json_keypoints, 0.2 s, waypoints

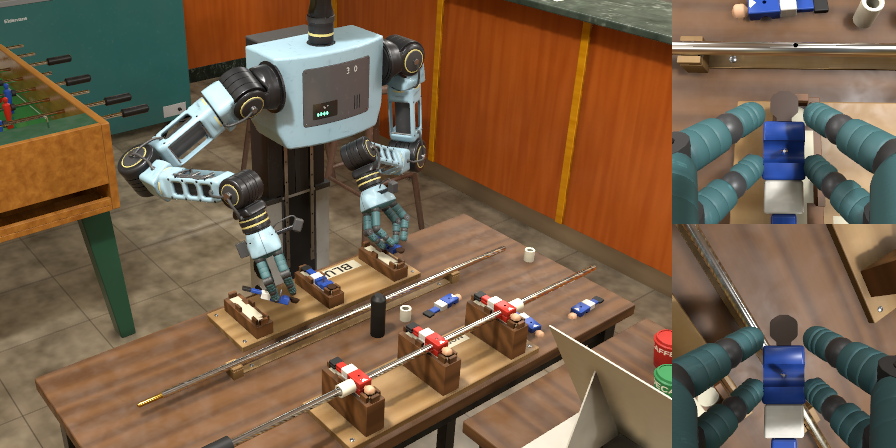R 431 -373 988, 44 13 -89, 82 -47 34, 22, tips 19 -19 131, 19 19 131, -19 20 131, -19 -20 131. L 338 -1 936, 61 0 -79, 1 -100 0, 21, tips 19 19 131, 19 -19 131, -19 -20 131, -19 20 131. Base. Camera 1655 -1146 1922, -71 52 -48, 60 80 0
{"right": {"points": [378.8, -388.0, 1094.4, 414.1, -363.2, 980.5, 448.4, -382.7, 994.6], "thumb": [18.6, -19.2, 131.3], "index": [18.6, 18.9, 131.0], "middle": [-18.6, 19.7, 131.4], "ring": [-18.6, -20.2, 131.4]}, "left": {"points": [263.9, -1.6, 1030.7, 337.7, -21.8, 935.9, 337.4, 19.5, 935.9], "thumb": [18.6, 18.7, 131.3], "index": [18.6, -18.7, 130.9], "middle": [-18.6, -19.8, 131.1], "ring": [-18.6, 20.1, 131.2]}, "base": [0.0, 0.0, 0.000]}

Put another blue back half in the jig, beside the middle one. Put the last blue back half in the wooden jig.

{"right": {"points": [328.9, -412.0, 1088.4, 383.7, -386.6, 982.6, 402.2, -423.6, 991.8], "thumb": [18.6, -19.3, 131.3], "index": [18.6, 19.2, 131.4], "middle": [-18.6, 11.0, 129.2], "ring": [-18.6, -11.1, 128.3]}, "left": {"points": [264.0, -1.8, 1030.3, 337.8, -22.2, 935.6, 337.5, 19.4, 935.5], "thumb": [18.6, 18.9, 131.3], "index": [18.6, -18.8, 131.5], "middle": [-18.6, -12.0, 128.7], "ring": [-18.6, 11.1, 128.2]}, "base": [0.1, -0.1, 0.000]}
